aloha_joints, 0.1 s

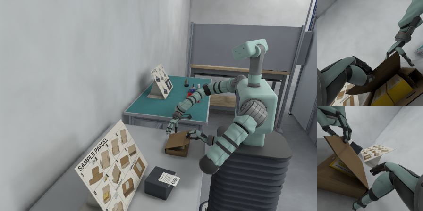R joints 54 51 -71 98 122 -21 -41, 458 -36 50, 3 46 -89, 36 82 44, 81, tips 14 -10 103, 18 87 105, 3 87 105. L joints 39 33 -97 127 -16 -129 144, 341 52 81, 81 -14 -58, -58 -3 -81, 0, tips 13 -42 101, 18 -51 104, 4 -52 104. Torso joints 290. Base. Camera 262 1252 787, 20 -90 -38, -97 -23 2
[0.688, 0.580, -1.691, 2.218, -0.284, -2.245, 2.514, 0.00, 0.013, -0.042, 0.101, 0.018, -0.051, 0.104, 0.004, -0.052, 0.104, 0.950, 0.894, -1.235, 1.715, 2.121, -0.364, -0.722, 1.00, 0.014, -0.010, 0.103, 0.018, 0.087, 0.105, 0.003, 0.087, 0.105, 0.290, 0.000, 0.000, 0.000]

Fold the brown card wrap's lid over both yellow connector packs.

[0.689, 0.582, -1.690, 2.218, -0.282, -2.242, 2.515, 0.00, 0.016, -0.067, 0.084, 0.017, -0.033, 0.096, 0.003, -0.042, 0.099, 0.935, 0.942, -1.254, 1.756, 2.135, -0.276, -0.626, 1.00, 0.013, -0.011, 0.103, 0.018, 0.089, 0.104, 0.004, 0.090, 0.105, 0.290, 0.000, 0.000, 0.000]
